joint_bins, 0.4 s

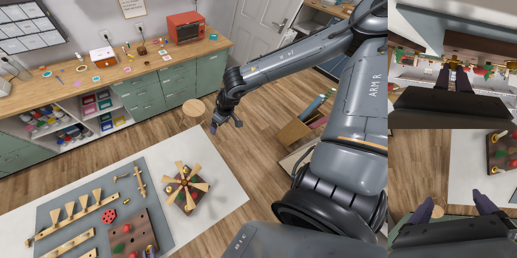R joints -30 128 9 126 -50 12 143, 370 -385 297, 0 0 -100, 0 100 0, 94. L joints -34 55 -60 118 54 -2 24, 217 224 87, 85 -24 -46, 27 96 0, 20. Torso joints 585. Base. Camera 209 -47 862, 37 -35 -86, -69 -72 0

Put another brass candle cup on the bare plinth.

128 128 128 128 128 128 128 255 130 125 128 121 126 130 131 0 128 128 128 128
